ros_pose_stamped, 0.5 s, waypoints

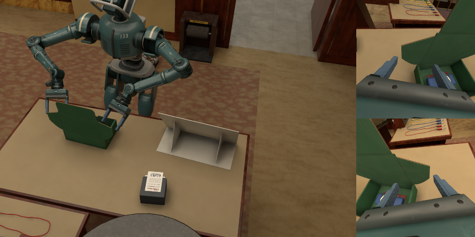R 564 -156 185, 75 31 -58, 37 -93 -1, 90. L 547 158 182, 77 -25 -58, -30 -95 0, 90. Base. Camera 1584 849 1470, -67 -21 -72, -32 95 2
right_pose: {position: {x: 0.5641, y: -0.1557, z: 0.1853}, orientation: {x: -0.873, y: -0.168, z: -0.448, w: 0.091}}
right_gripper: {position: 0.0896}
left_pose: {position: {x: 0.5473, y: 0.1584, z: 0.1823}, orientation: {x: 0.879, y: -0.136, z: 0.450, w: 0.072}}
left_gripper: {position: 0.0903}
base: {forward: 0.0000, left: 0.0000, turn_left: 0.000}

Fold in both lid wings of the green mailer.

right_pose: {position: {x: 0.5884, y: -0.1535, z: 0.1847}, orientation: {x: -0.873, y: -0.169, z: -0.449, w: 0.089}}
left_pose: {position: {x: 0.5751, y: 0.1575, z: 0.1840}, orientation: {x: 0.878, y: -0.135, z: 0.454, w: 0.073}}
base: {forward: 0.0000, left: 0.0002, turn_left: 0.000}
